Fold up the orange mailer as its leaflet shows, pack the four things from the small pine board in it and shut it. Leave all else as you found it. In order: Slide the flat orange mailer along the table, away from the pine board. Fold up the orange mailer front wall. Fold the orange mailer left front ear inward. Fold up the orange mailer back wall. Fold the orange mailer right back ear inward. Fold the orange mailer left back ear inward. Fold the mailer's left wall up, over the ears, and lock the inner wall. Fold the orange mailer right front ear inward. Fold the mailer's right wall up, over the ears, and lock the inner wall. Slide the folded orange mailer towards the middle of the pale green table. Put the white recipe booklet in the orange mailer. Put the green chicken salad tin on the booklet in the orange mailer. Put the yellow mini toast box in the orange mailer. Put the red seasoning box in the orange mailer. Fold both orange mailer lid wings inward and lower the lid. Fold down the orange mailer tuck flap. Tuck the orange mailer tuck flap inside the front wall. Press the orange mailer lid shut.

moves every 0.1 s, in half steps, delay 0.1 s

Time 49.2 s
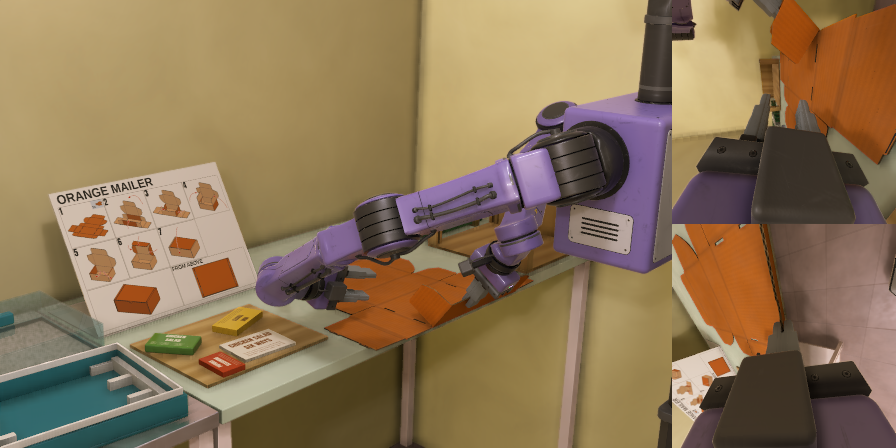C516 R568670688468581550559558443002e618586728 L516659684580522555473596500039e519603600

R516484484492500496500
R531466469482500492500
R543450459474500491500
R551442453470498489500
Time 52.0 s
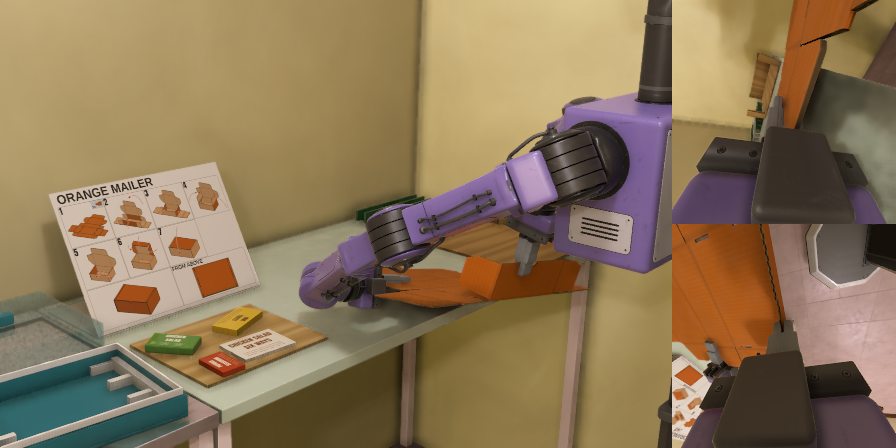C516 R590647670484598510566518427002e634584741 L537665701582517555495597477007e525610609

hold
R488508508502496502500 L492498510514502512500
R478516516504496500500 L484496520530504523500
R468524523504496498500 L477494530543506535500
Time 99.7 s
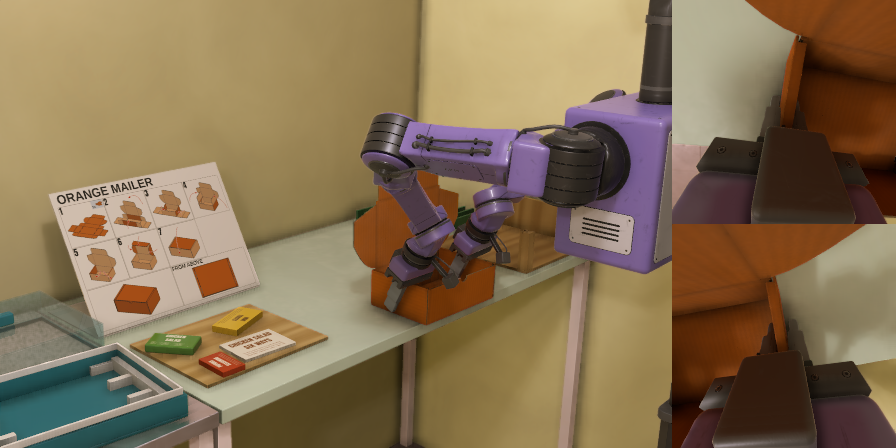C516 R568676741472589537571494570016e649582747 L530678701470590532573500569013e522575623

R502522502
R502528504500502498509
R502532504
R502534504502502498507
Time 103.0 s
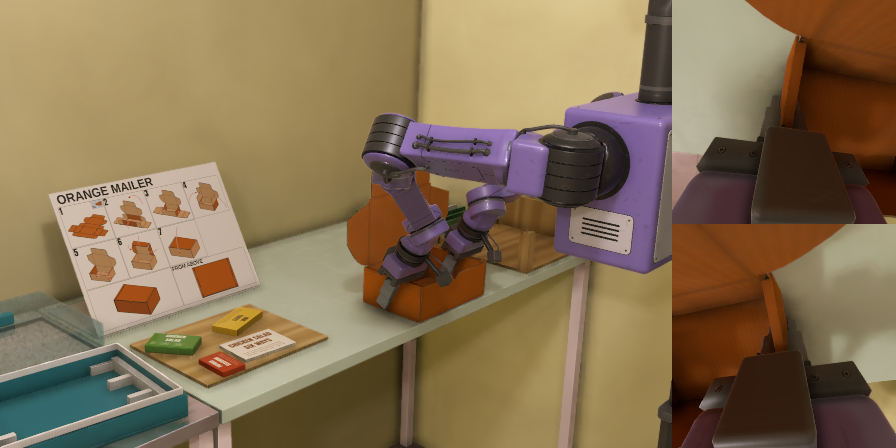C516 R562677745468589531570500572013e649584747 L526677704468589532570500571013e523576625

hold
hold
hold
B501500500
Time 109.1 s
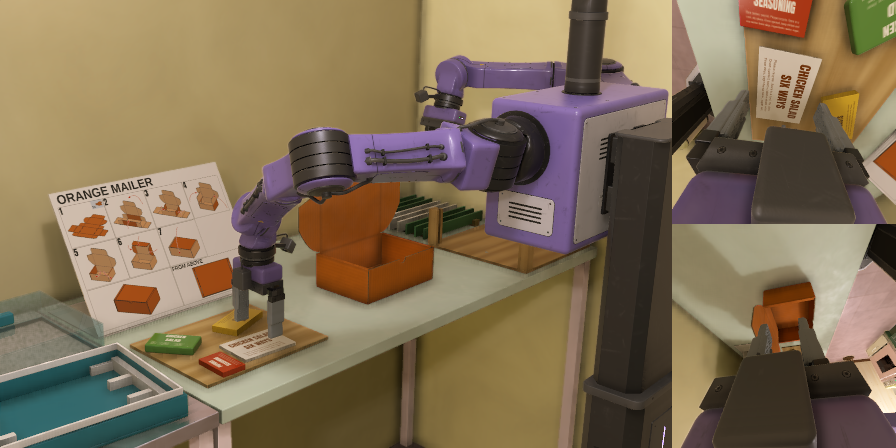C516 R557619784476594475573500432040e650567774 L463670651500600500433500574094e494573585

L498544498
L498540500
L500536500
L500526500
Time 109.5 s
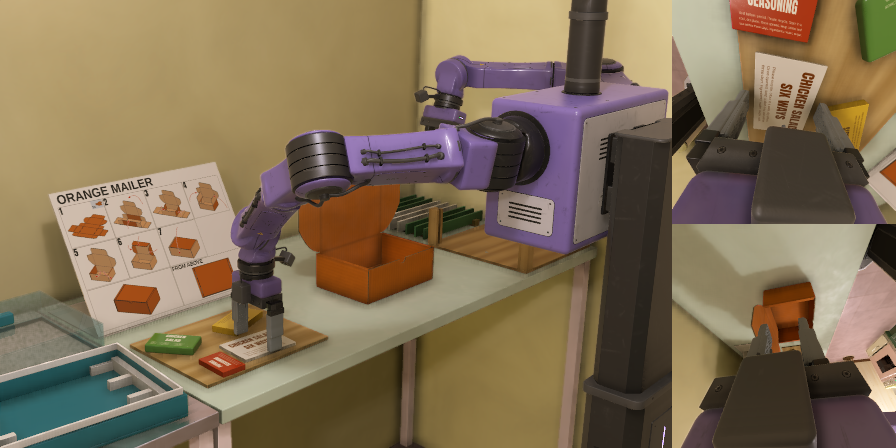C516 R556619784476594475573500432040e650567774 L463677651500600500433500574094e493575587

hold
hold
L500502500500500500497
hold
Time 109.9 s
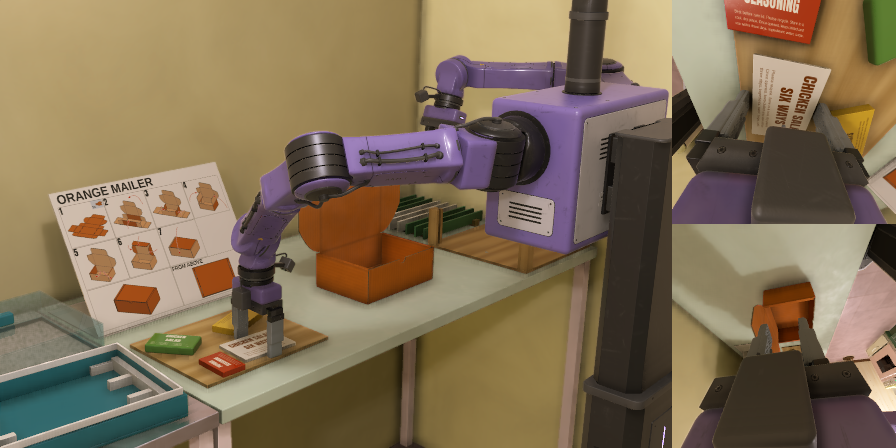C516 R557619784476594475573500432040e650567774 L463679651500600500433500574094e492576589

hold
L500502500500500500497
hold
R500500500 L500502500500500500497
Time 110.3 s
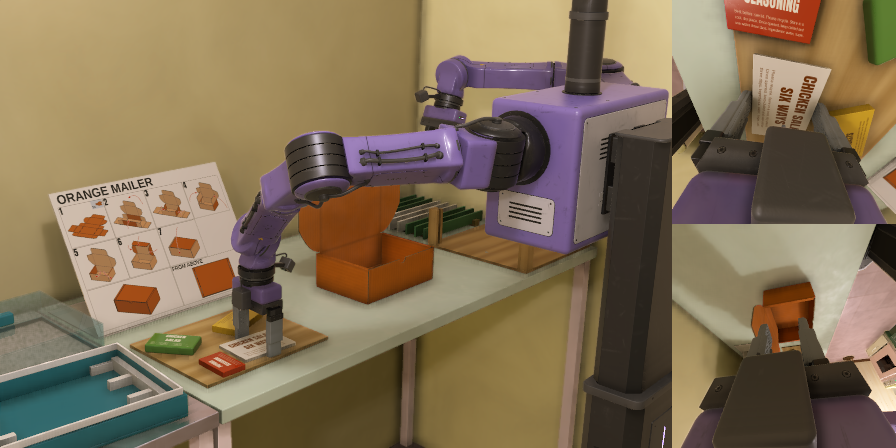C516 R557619784476594475573500432040e650567774 L463679651500600500433500574089e492576589

hold
L500502500500500500497
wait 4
L500498500
L500478500
L500454500
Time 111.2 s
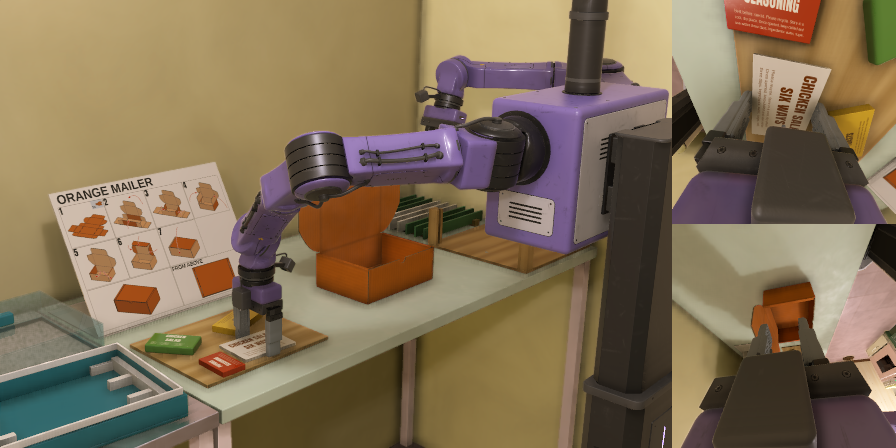C516 R557619784476594475573500432040e650567774 L463679651500600500433500574085e492576589

L500430500
L502424498
L502440498
hold
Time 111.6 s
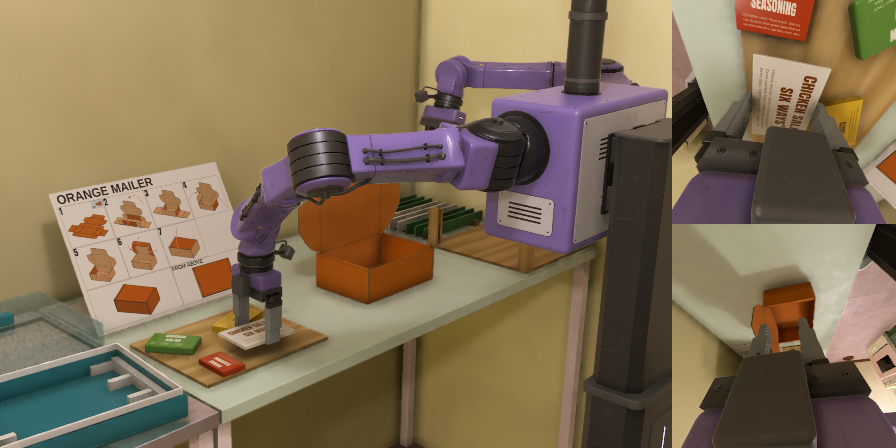C516 R557620784477594475573500432040e650567774 L463673651500600500433500574085e493574585

hold
hold
hold
L500498500
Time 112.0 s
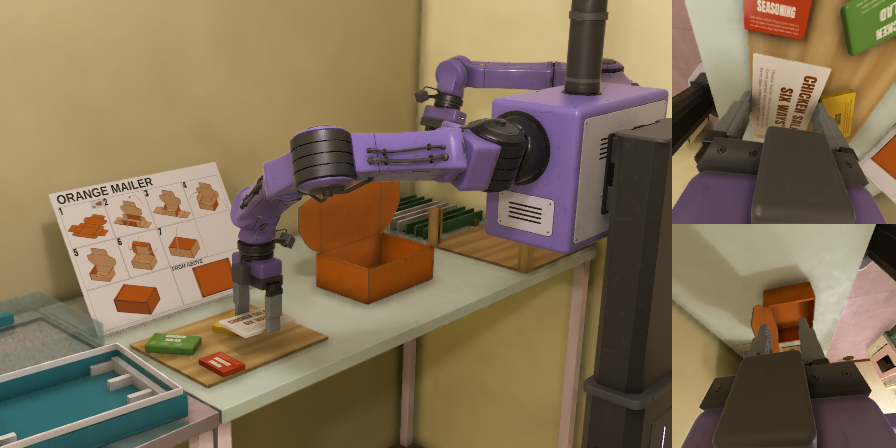C516 R557619784477594475573500432040e650567774 L463667651500600500433500574085e494573583

L502496508
L519488548500498500500
L540478593500496500500e479490558
L557468633500494500500
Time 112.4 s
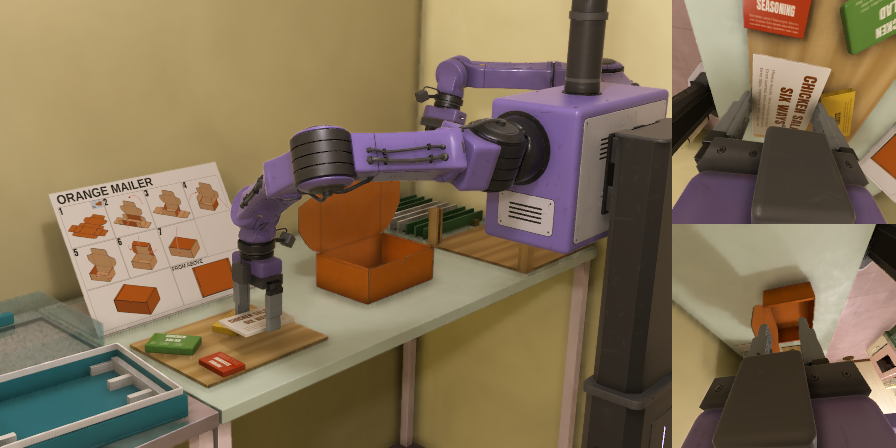C516 R557619784476594475573500432040e650567774 L463667652500600500433500574085e494572584

L567464653500492500500
L571460661
L571462661502494500500
L571462661502494500500
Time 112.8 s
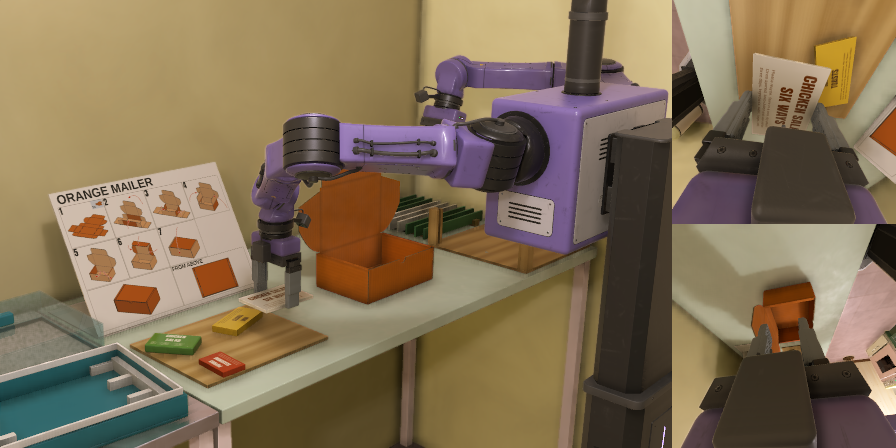C516 R557620784477594475573500432040e650568774 L470663669500600500431500572085e490570599

L573462661502494500500
L583468656502494500500
L593474652
L605484644
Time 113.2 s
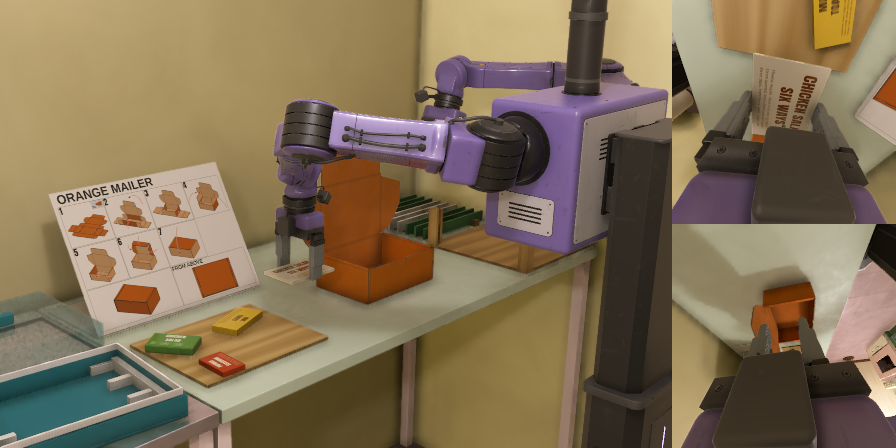C516 R557619784477594475573500432040e650568774 L482656696500600500428500570085e489568620

L615490640
L621496634
L623498632
L623500632
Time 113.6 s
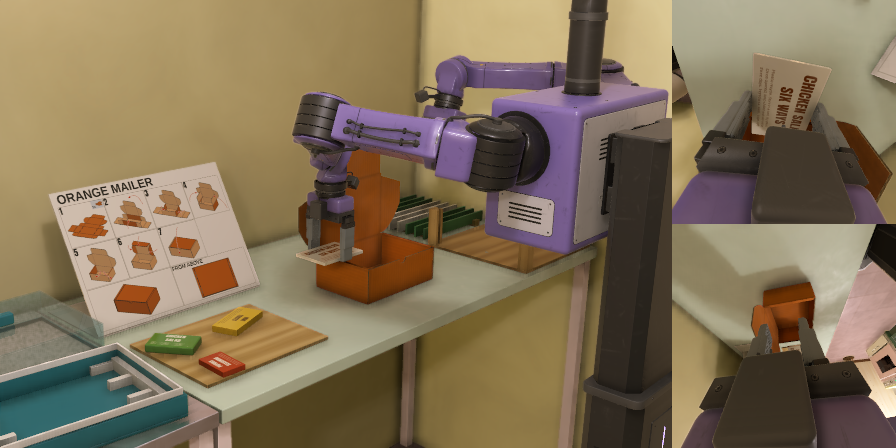C516 R557619784477594475573500432040e650568774 L496654715500600500427500569085e494568640

L621506628
L606536612
L586576590
L555618557
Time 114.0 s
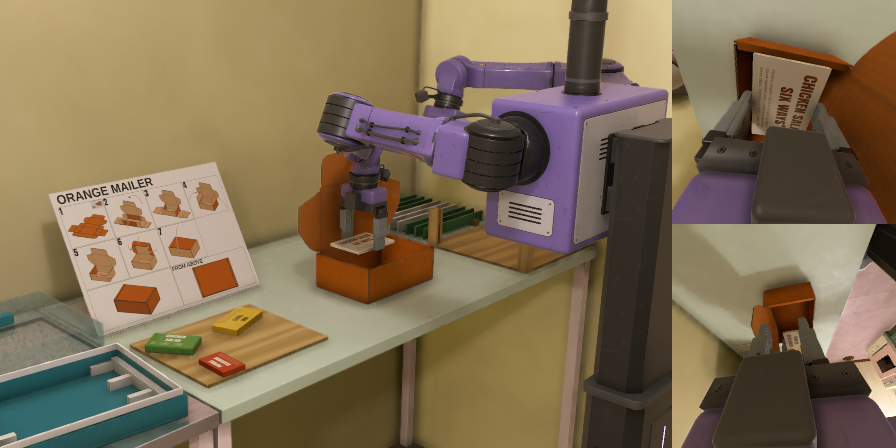C516 R557620784477594475573500432040e650568774 L514655735500600500427500569085e505572658

L529642531502500500500
L510622510
L500586502
L496550498
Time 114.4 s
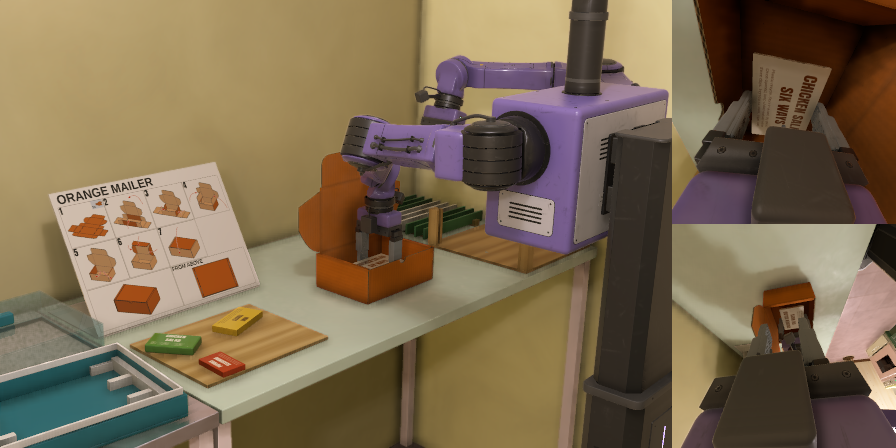C516 R557620784476594475573500432040e650568774 L524673744500600500427501569085e515585667

L496530498
L498518498
hold
hold
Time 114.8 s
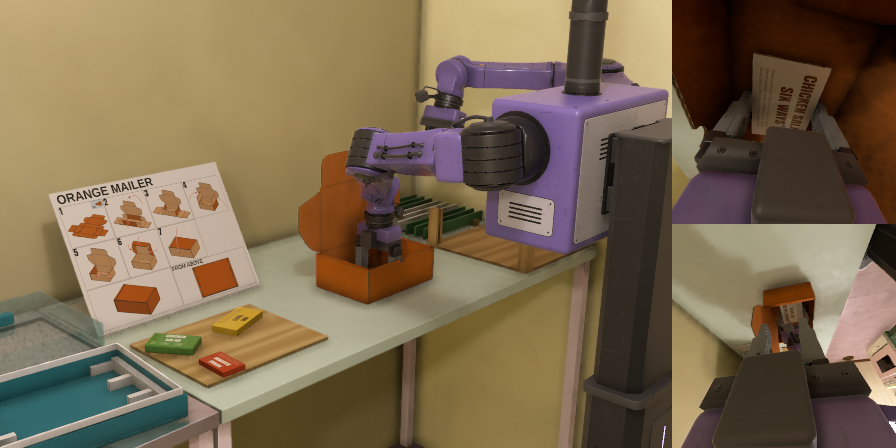C516 R557619784476594475573500432040e650568774 L524680744500600500427500569085e517589668

hold
hold
L500500500500500500509
hold
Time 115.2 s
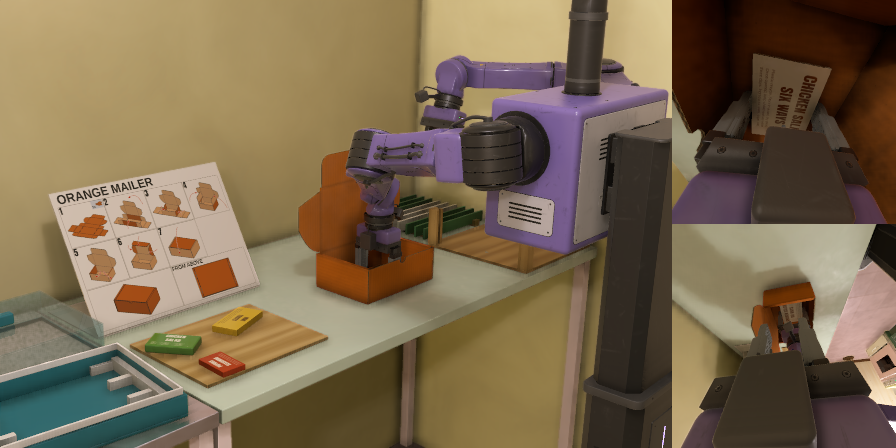C516 R557619784476594475573500432040e650568774 L524680744500600500427500569086e517589668

L500500500
hold
L500492500
L500446500
L498396498
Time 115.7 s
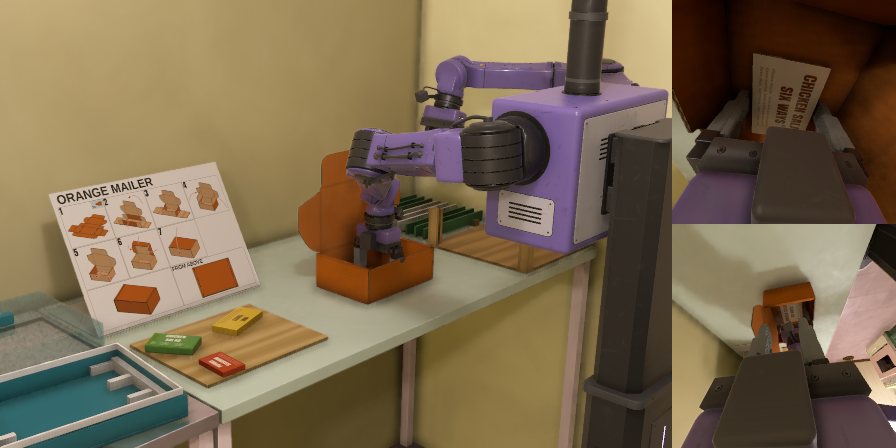C516 R557620784476594475573500432040e650568774 L524680744500600500427500569094e517589668

L490356488
L477346472500500500497
L447380441
L418424410498500500497
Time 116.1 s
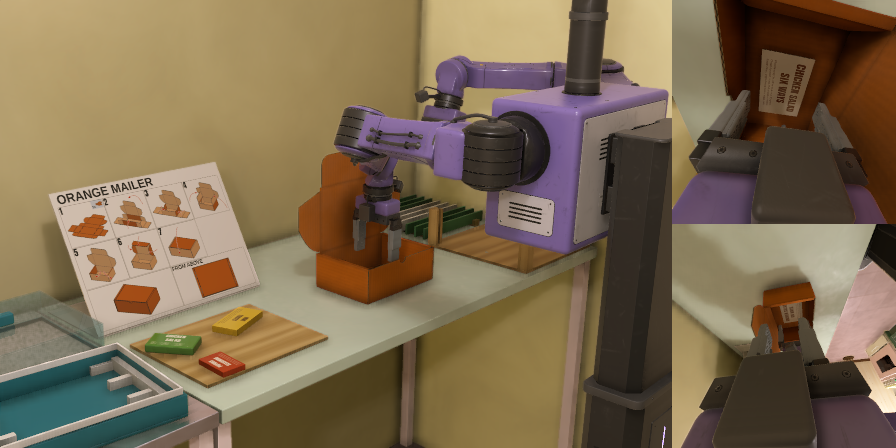C516 R557620784476594475573500432040e650568774 L523663743500600501427499569091e511578665

L394464384
L381486370498500498497
L375496364
L375500362498500498497
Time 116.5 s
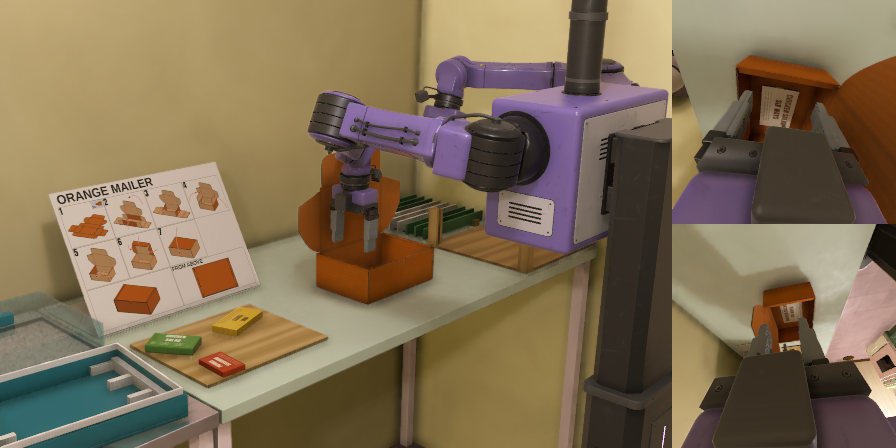C516 R557620784476594475573500432040e650568774 L507654727500600501428499569085e500570650

L375502364498504500500
L373508365498510500500
L371516369498524500500
L369524371498538500500
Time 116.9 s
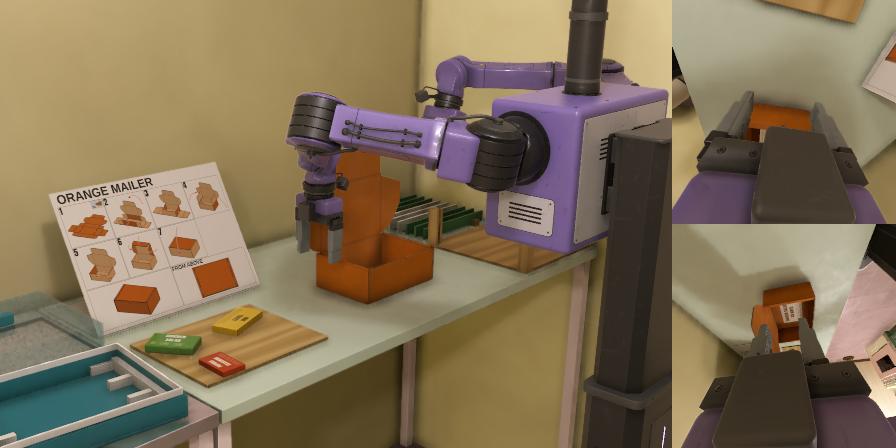C516 R557619784476594475573500432040e650568774 L490654709500600501429499570082e491567631

L369528375500550500500
L368530377500556500497
L368532379500558500500
L368532379500558500500
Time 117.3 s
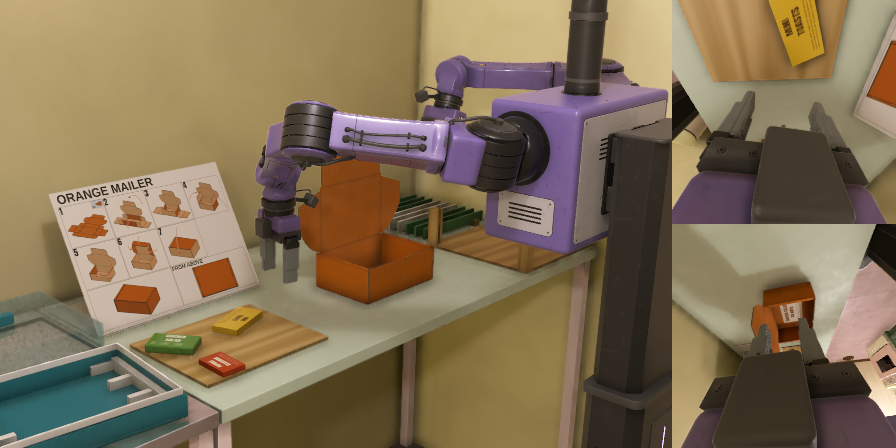C516 R557619784476594475573500432040e650568774 L471657691500600501445500584079e489568616

L368534379498560502500
L368534377498560502500
L370534377498560502500
L368532377500560500500
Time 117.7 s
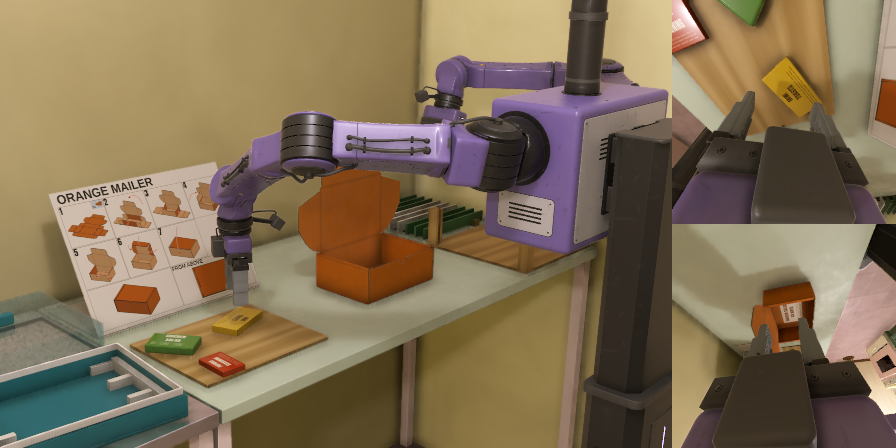C516 R557619784476594475573500432040e650568774 L448663670501600500477500597079e489571607

L368532379500560500500
L374530385500558502500
L406522414500544502500
L445512449
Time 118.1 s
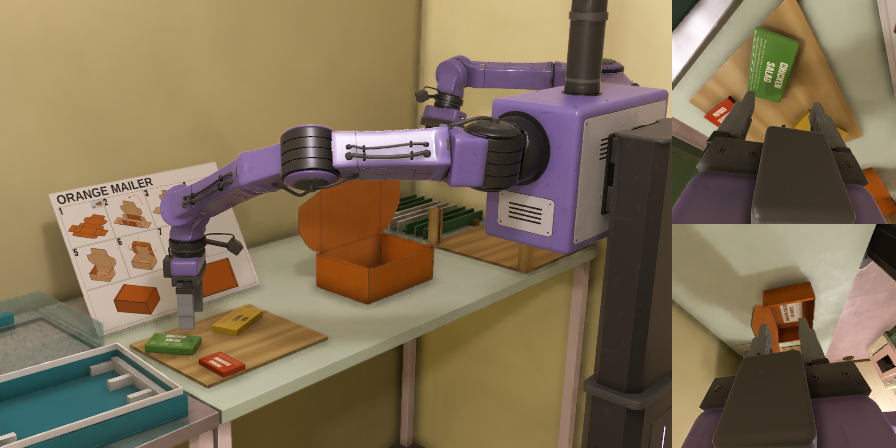C516 R557619784476594475573500432040e650568774 L429668653501600500507500600079e489577606

hold
hold
hold
hold
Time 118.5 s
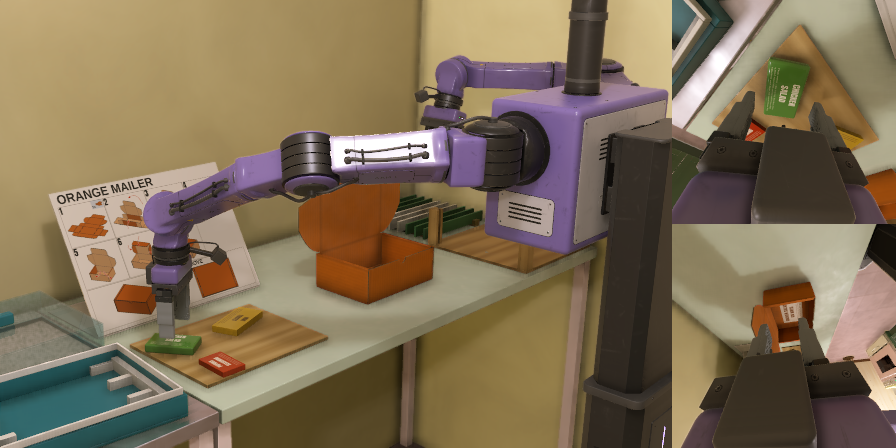C516 R557619784476594475573500432040e650568774 L424669648501600500515500599079e489579607

L496518500500492500497
L496534500500486500500
L496544500500484500497
L498544500
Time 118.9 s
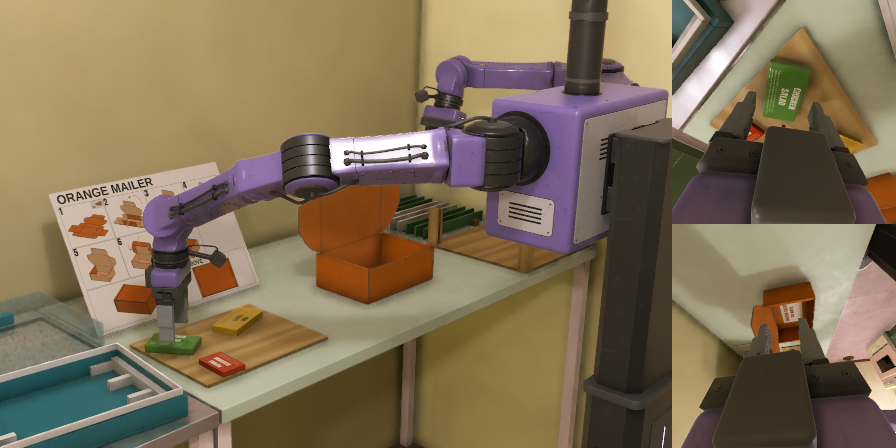C516 R557619784476594475573500432040e650568774 L424672648501600500511500599074e489581608

L500540500500496500497
L500536500
L500526500
L500516500
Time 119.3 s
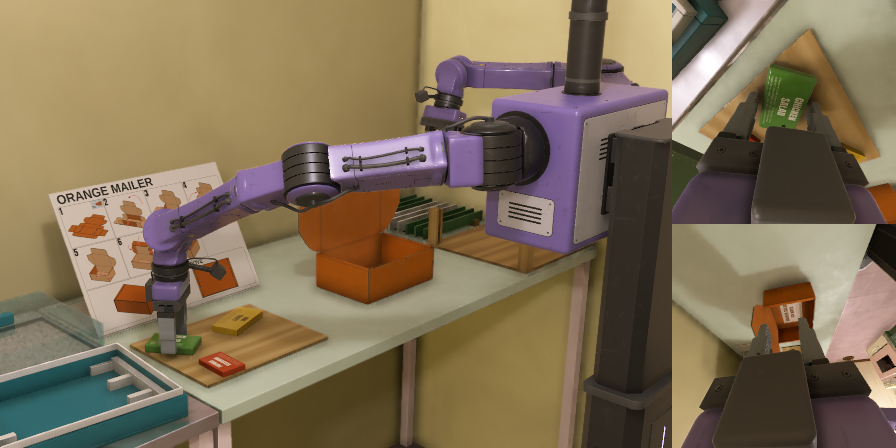C516 R557619784476594475573500432040e650568774 L424677648501600500508500600071e489585611

hold
L500502500500500500497
hold
L500500500500500500497
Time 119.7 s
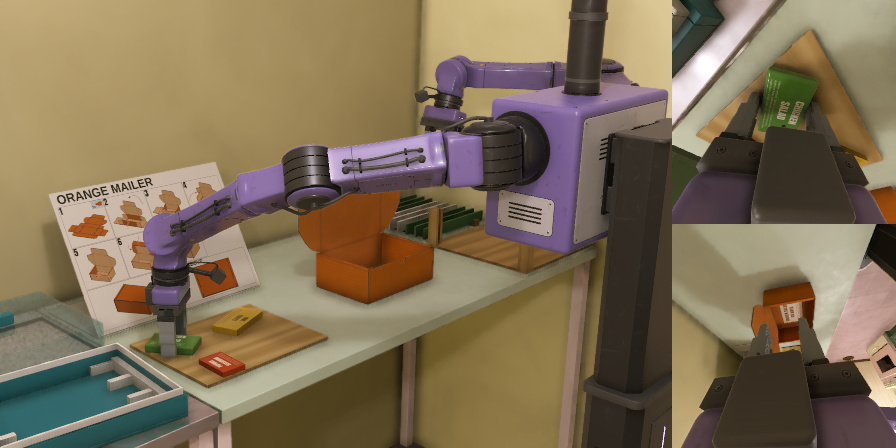C516 R557619784476594475573500432040e650568774 L423679648501600500508500600068e489586612

hold
L502500500500500500497
hold
L500498500500500500497
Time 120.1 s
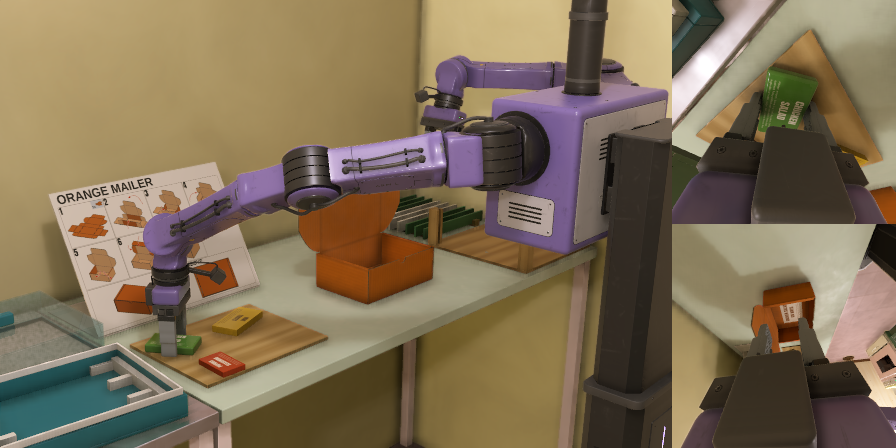C516 R557619784476594475573500432040e650568774 L424679648501600500508500600062e489586612

L500498500
L500500500500500500497
L500500500
hold
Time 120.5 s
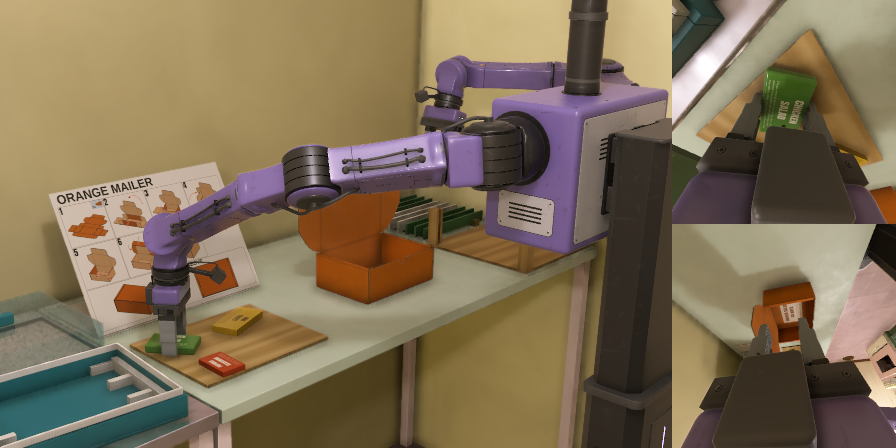C516 R557619784476594475573500432040e650568774 L424679648501600500508500600058e489586612

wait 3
L500496500
L500476500
L500452500
L500430500
L500422498
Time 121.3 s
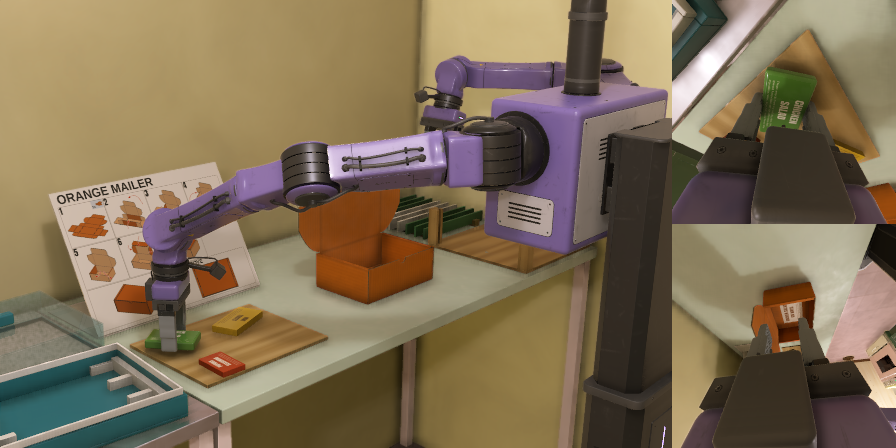C516 R556620784477594475573500432040e650568774 L423676648501600500508500600058e489585611

L502438500
hold
hold
hold
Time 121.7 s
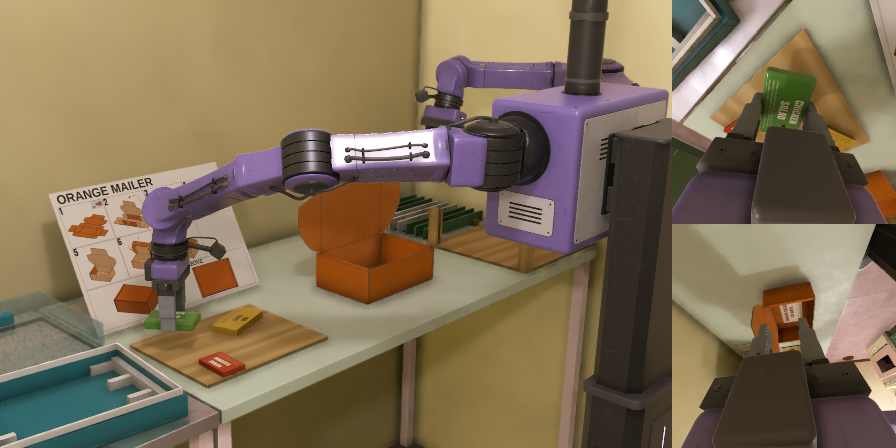C516 R557619784476594475573500432040e650568774 L424667648501600500508500600058e488579607

hold
hold
L537490533500484500500
L575484569500468500500
L610478600500456500500
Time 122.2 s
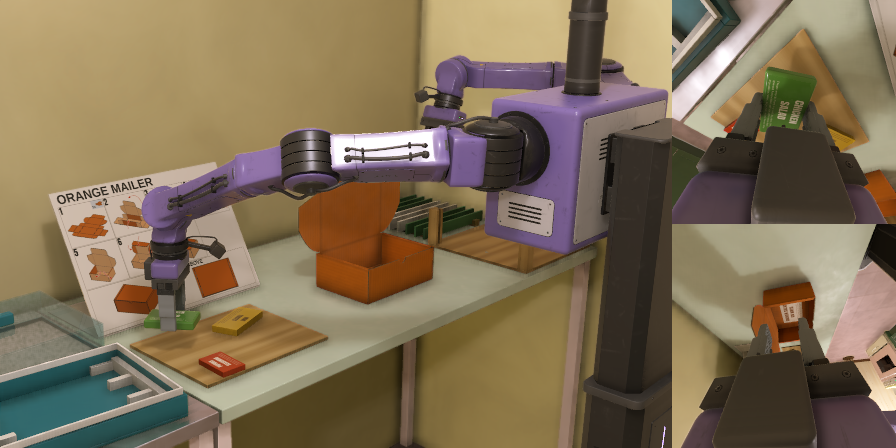C516 R557619784477594475573500432040e650568774 L424667648501600500508500600058e489578607

L626474611500450500500
L630472613500448500500e500474502
L630472615500446500500
L630474615500446500500
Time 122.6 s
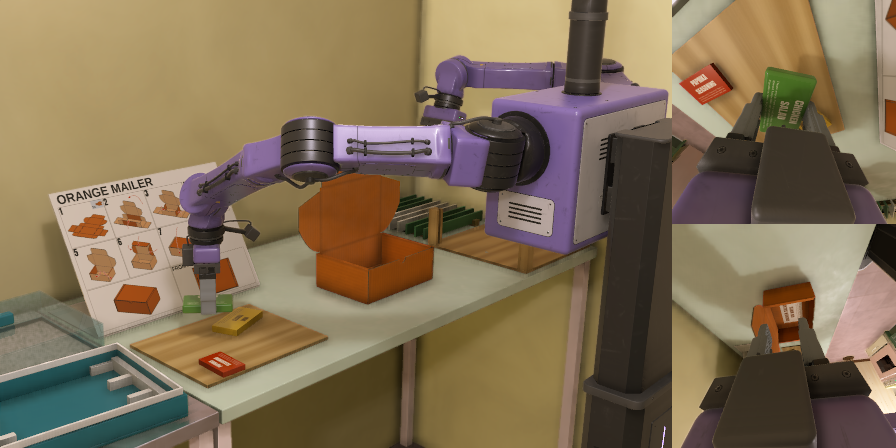C516 R557619784477594475573500432040e650568774 L441663664500600500483500599058e489573605

L630474615500446500500
L632474615500446500500
L632474615500446500500
L632472617502446500500
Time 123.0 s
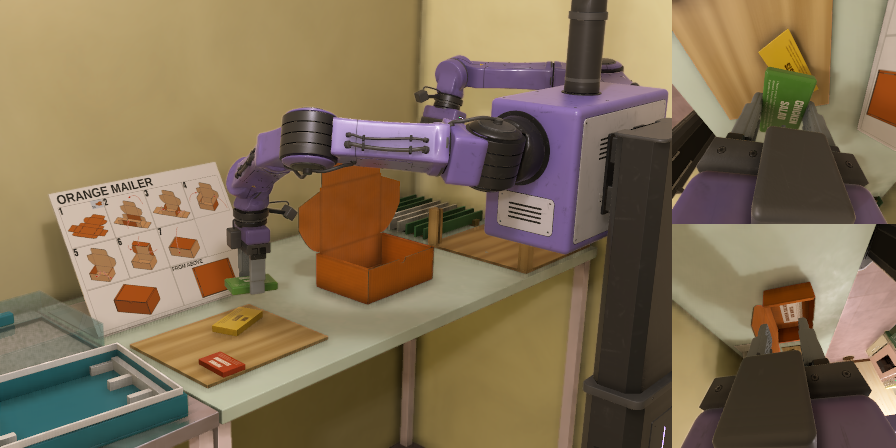C516 R556619784477594475573500432040e650567774 L460659681500600500457500590058e489570610

L630474617502448500500
L628478617502454498500
L628482619500464498500
L624488622
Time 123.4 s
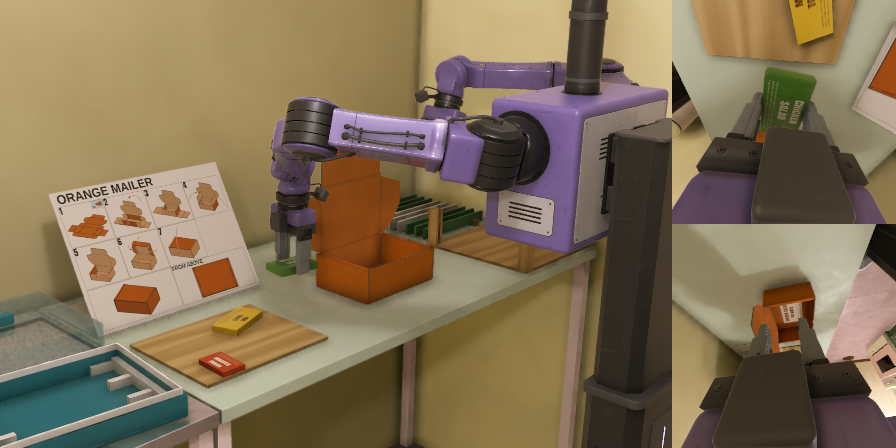C516 R557619784477594475573500432040e650567774 L480656699500600500435500576058e489568622

L625494626500488500500
L623498628
L623498628502498500500
L623498628
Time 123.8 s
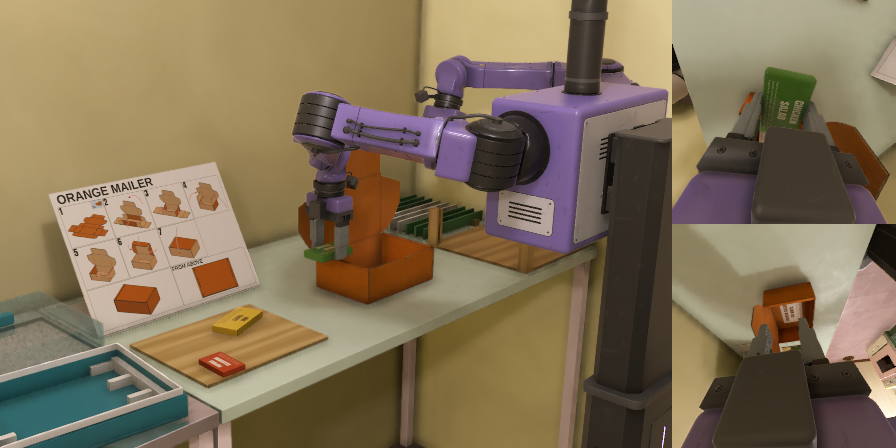C516 R557620784477594475573500432040e650567774 L498654717500600499427500569058e494568639

L621504626
L608530614
L590566596
L561608565
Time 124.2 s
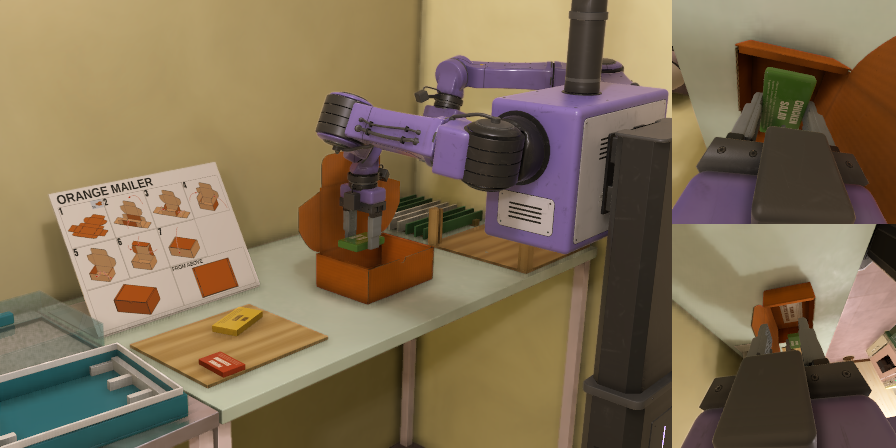C516 R557619784477594475573500432040e650567774 L514655734500600500427500568058e505572658

L533632535
L512616514
L500582502
L496548500
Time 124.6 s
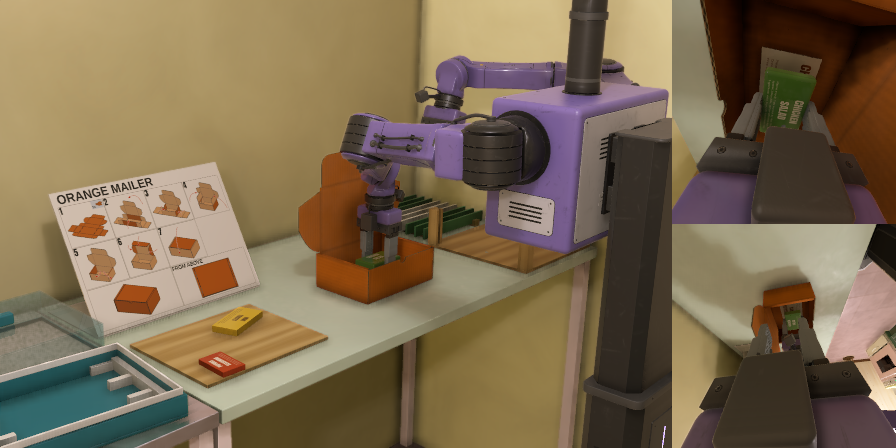C516 R557620784476594475573500432040e650567774 L524669744500600500427501568058e515584667

L498530498
hold
hold
hold
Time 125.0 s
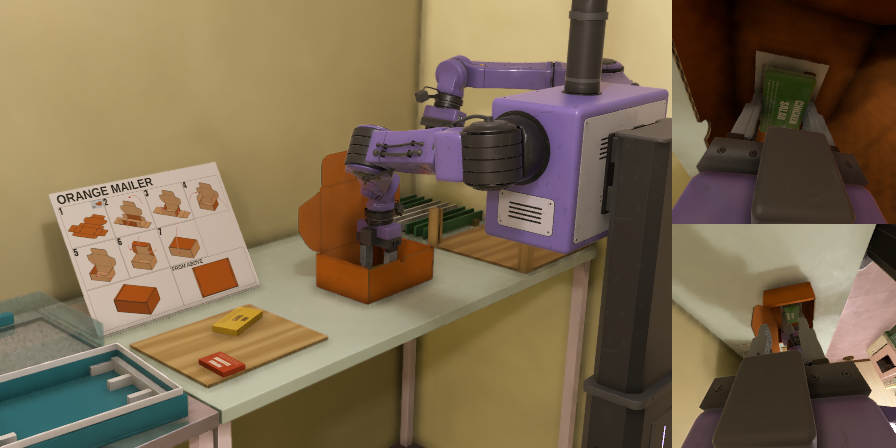C516 R557619784476594475573500432040e650567774 L524678744500600500427500569058e516588668

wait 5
L500500498
hold
hold
hold
L500500500500500500518
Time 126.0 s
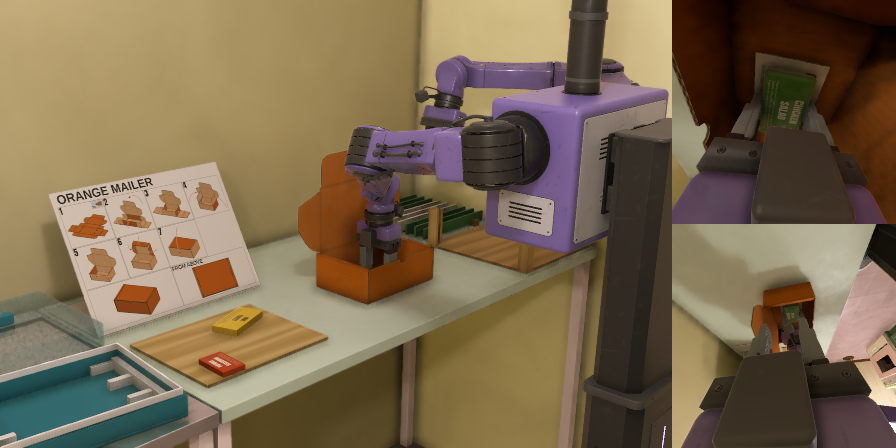C516 R557619784476594475573500432040e650567774 L524679744500600500427500569058e516588668

hold
hold
hold
L500472500
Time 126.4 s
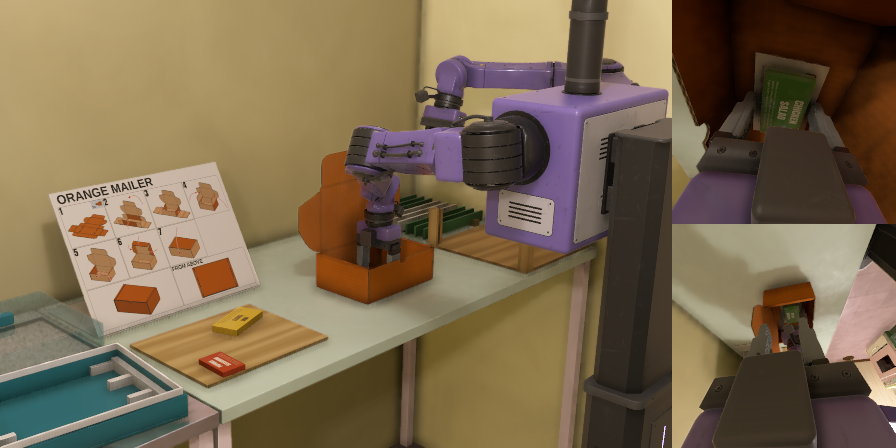C516 R557619784476594475573500432040e650567774 L524679744500600500427500569076e516588668

L500422500
L492376490
L478352476
L453370449
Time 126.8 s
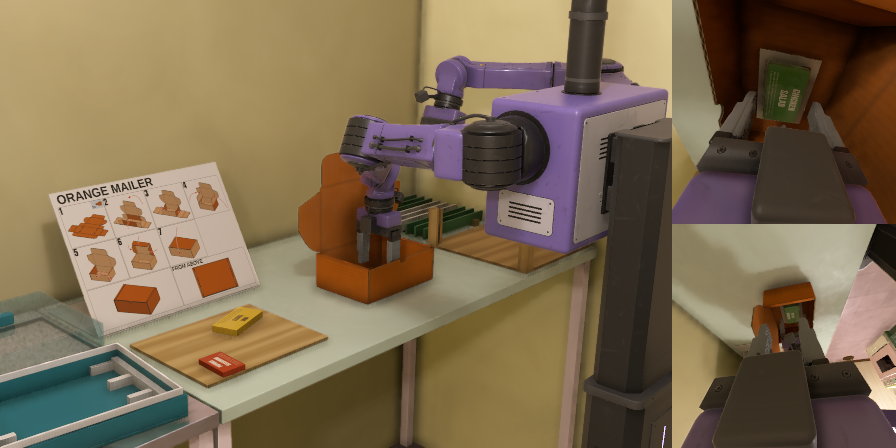C516 R557620784476594475573500432040e650567774 L523668744500600501427500569076e514583667

L424412415
L400454390
L383482372
L377494366498500500503
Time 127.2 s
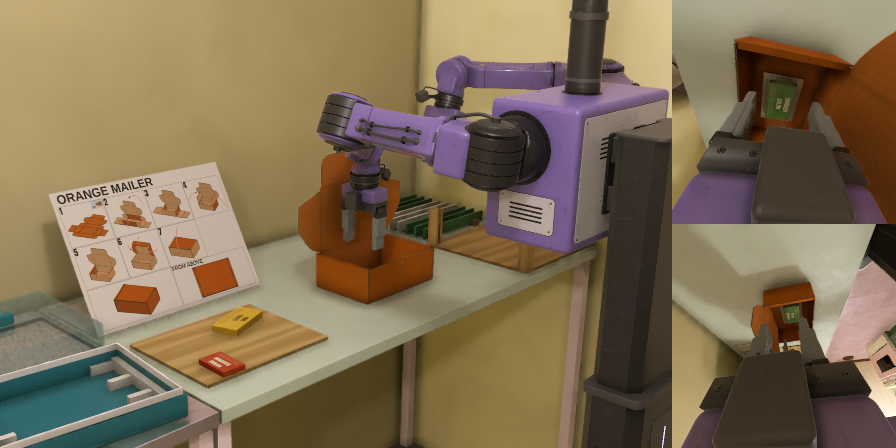C516 R557620784476594475573500432040e650567774 L513654732500600501427499569076e503571656

L375498364
L375504366498498500500
L373512369498494500500
L369524375498486498500
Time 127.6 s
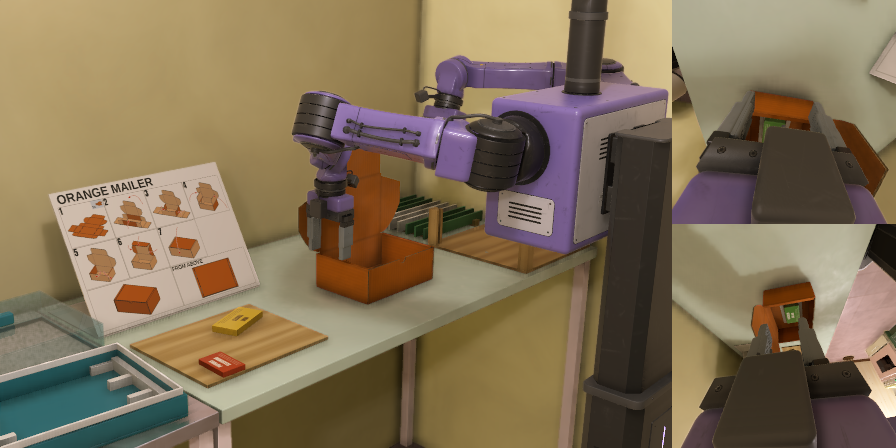C516 R557619784476594475573500432040e650567774 L494654713500600501427499568079e493568637

L366538381500476498500
L364550389500468500500
L362556393500462500500
L362558395498460502500
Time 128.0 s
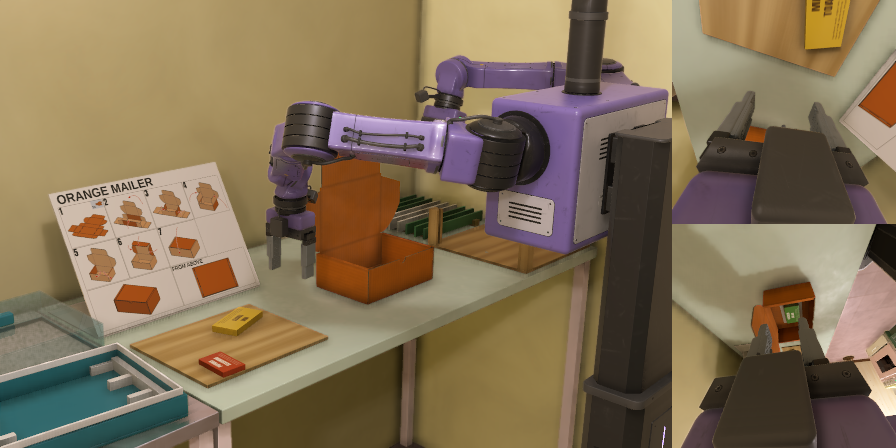C516 R557619784476594475573500432040e650567774 L474659695501600501419500559079e489569621

L362560395498458500500
L384550410500466500500
L421534440500476502500
L459516469500488502500
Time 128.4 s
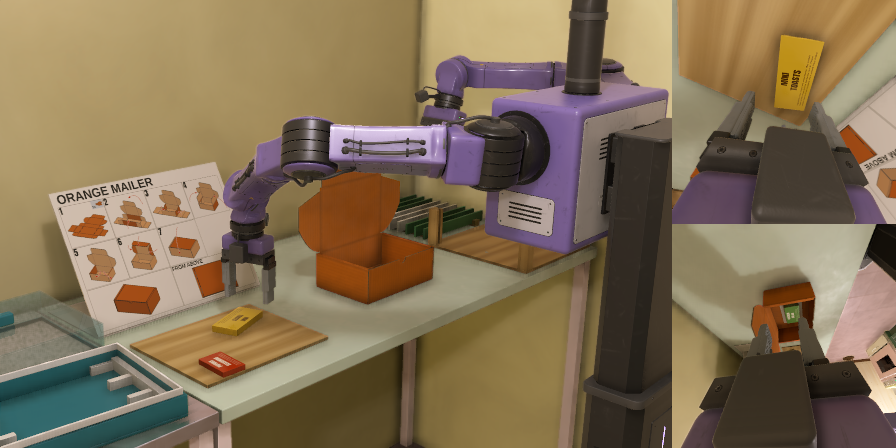C516 R557619784476594475573500432040e650567774 L454668681501600500409501542079e488575614

hold
hold
L500500500
hold
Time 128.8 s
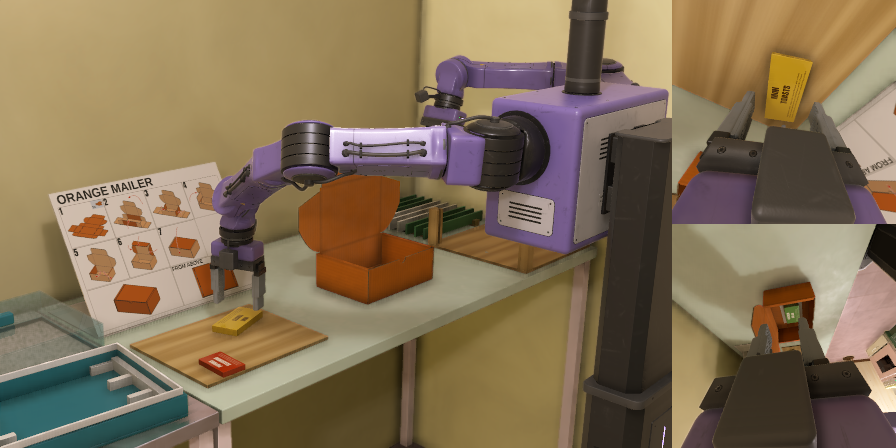C516 R557619784476594475573500432040e650567774 L451669678500600500408500539079e488576613

L498510496500500500497
L494526492
L492538490500500500497
L492544492
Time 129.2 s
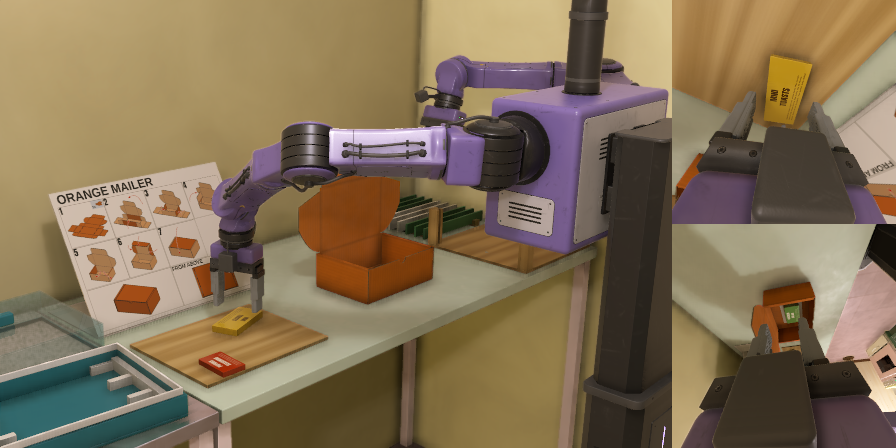C516 R557619784476594475573500432040e650567774 L450671678500600500408500539073e488577613

L496542496500500500497
L498540498
L500530500500500500497
L500520500
